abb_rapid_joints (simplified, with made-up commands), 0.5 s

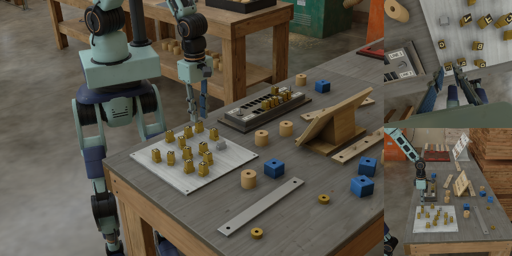R joints -32 28 -4 118 3 34 4, 404 204 67, 0 0 -100, 36 -93 0, 27. Torso joints 399. Base. Camera 1637 -174 704, -85 24 -47, 31 95 -7
MoveAbsJ [-31.7,28.3,-3.7,117.5,3.3,34.1,4.4], v10, fine, tool0;
g_MoveTo 27.3;
Set_torso [399.5];
Set_base [0.0,0.0,0.0];

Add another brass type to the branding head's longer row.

MoveAbsJ [-31.9,31.4,-3.6,117.9,3.3,30.6,4.9], v50, fine, tool0;
Set_base [0.0,0.1,0.0];
